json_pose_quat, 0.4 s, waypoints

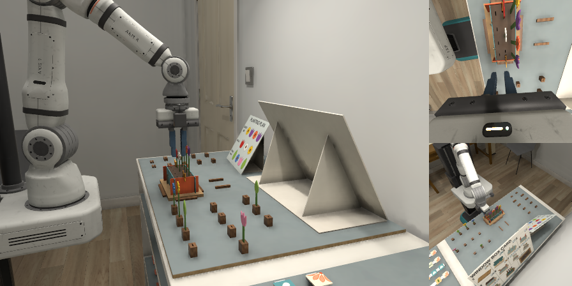R 386 -115 150, -1 1 -100, 100 -8 -1, 16. Camera 161 -956 359, 36 91 -21, 93 -37 -1
{"arm": {"position": [0.386, -0.115, 0.150], "rotation": [0.005, -0.733, -0.680, 0.000], "gripper": 0.016}}

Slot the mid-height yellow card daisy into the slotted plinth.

{"arm": {"position": [0.342, -0.267, 0.141], "rotation": [-0.001, -0.737, -0.676, 0.002]}}
